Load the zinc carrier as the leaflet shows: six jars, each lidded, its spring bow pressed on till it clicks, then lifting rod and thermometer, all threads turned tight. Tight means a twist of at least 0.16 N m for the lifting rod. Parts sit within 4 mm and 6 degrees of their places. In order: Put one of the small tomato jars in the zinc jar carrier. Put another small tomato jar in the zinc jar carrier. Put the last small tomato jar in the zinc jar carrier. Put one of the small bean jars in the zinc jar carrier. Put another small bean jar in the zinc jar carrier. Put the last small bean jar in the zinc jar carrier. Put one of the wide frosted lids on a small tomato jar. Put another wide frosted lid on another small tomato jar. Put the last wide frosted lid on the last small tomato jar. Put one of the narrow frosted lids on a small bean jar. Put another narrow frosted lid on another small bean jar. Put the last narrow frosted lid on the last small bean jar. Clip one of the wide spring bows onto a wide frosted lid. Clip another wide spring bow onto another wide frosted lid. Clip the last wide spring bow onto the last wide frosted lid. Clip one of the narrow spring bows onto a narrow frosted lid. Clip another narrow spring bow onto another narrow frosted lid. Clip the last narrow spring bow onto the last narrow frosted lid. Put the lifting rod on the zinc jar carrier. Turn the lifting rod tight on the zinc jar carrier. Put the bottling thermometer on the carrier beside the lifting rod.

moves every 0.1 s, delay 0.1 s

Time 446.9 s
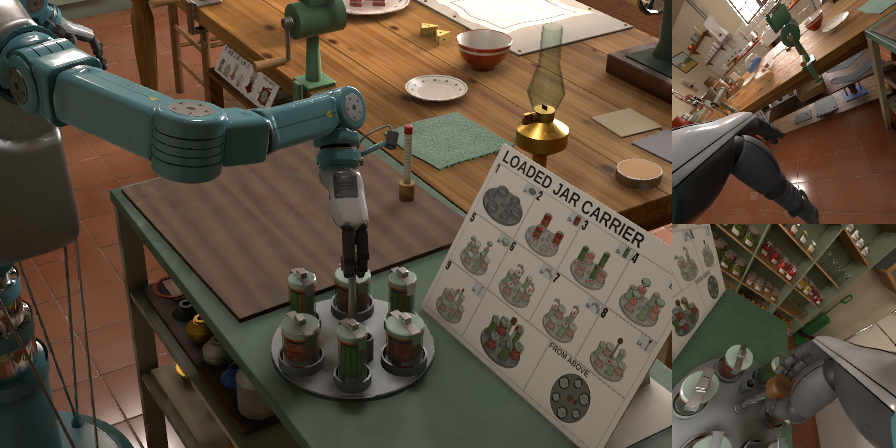C532 R506717580500600500508500400036t513521624i524572626m506572625e453655555 L364724773500600500445500416096t515512623i521394624m504394625e310725718

R501500501500491500500i499501500
R501500501500479500500
R500499500500466500500
R499499499501455500500
R498499499501449500500
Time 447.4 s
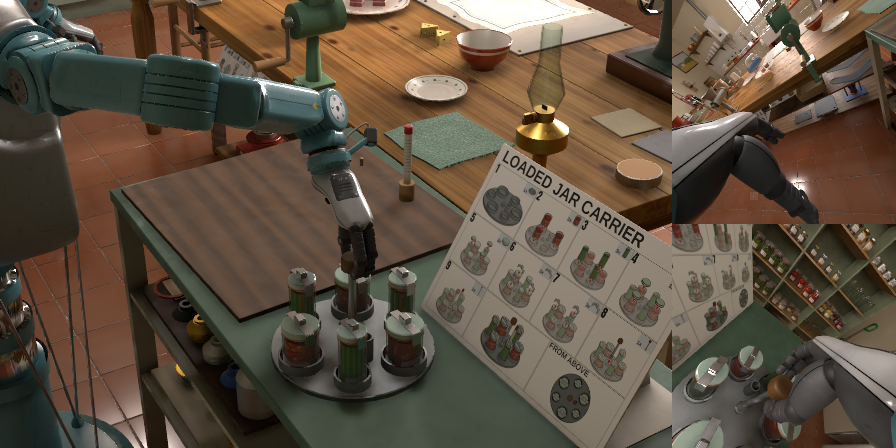C532 R506717580500600500551500414040t515519624i524574625m506574625e450632556 L364724773500600500445500416096t515512623i521394624m504394625e310725718

R498500499501448500500
R499500500500448500500
R500500500500448500500
R500500500501447500500
R500499500501448500500t500502500i500498500m500498500
